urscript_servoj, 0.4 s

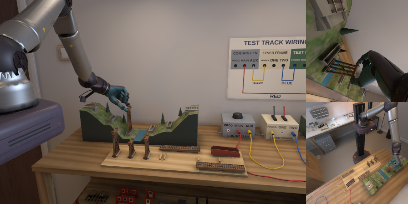R joints -17 63 -1 83 76 -37 -99, 686 40 150, 15 -68 -72, 98 22 0, 29, tips 14 15 124, 15 73 125, 6 45 63, -10 42 56, -22 42 51. Torso joints 831. Base. Camera -330 -554 506, 88 40 -27, 40 -91 -3
servoj([-0.2984, 1.1040, -0.0146, 1.4566, 1.3219, -0.6528, -1.7205])
rq_move(178)
set_thumb([0.014, 0.015, 0.124])
set_index([0.015, 0.073, 0.125])
set_middle([0.006, 0.045, 0.063])
set_ring([-0.010, 0.042, 0.056])
set_little([-0.022, 0.042, 0.051])
set_torso([0.831])
set_base([0.000, 0.000, 0.0000])

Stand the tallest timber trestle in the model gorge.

servoj([-0.2958, 1.1073, -0.0127, 1.4471, 1.3418, -0.6492, -1.7479])
rq_move(180)
set_thumb([0.014, 0.014, 0.124])
set_index([0.015, 0.074, 0.125])
set_ring([-0.010, 0.041, 0.056])
